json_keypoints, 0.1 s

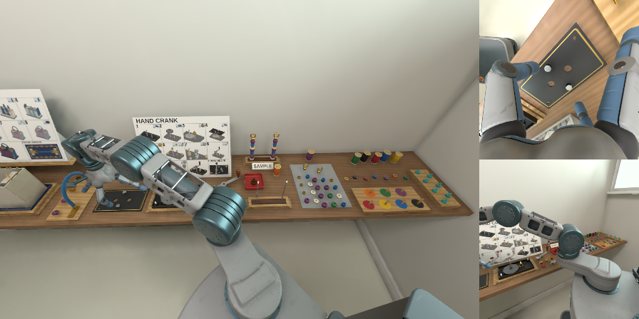R 712 161 67, -1 0 -100, 75 -66 0, 101, tips 0 -60 157, 124 0 138, 0 60 157, -124 0 138. Base. Head -43 45. Camera 0 108 742, 52 -48 -71, -68 -73 0
{"arm": {"points": [712.5, 161.3, 187.4, 666.4, 201.3, 67.6, 757.2, 121.2, 67.1], "thumb": [0.0, -60.2, 157.4], "index": [123.9, 0.0, 138.2], "middle": [0.0, 59.9, 157.4], "ring": [-123.8, 0.0, 137.8]}, "base": [0.0, 0.0, 0.000], "head": [-0.753, 0.785]}

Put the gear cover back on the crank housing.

{"arm": {"points": [712.2, 161.3, 157.2, 666.3, 201.6, 37.4, 757.4, 121.1, 37.1], "thumb": [0.0, -60.0, 157.5], "index": [124.3, 0.0, 138.8], "middle": [0.0, 60.1, 157.5], "ring": [-123.3, 0.0, 138.6]}}
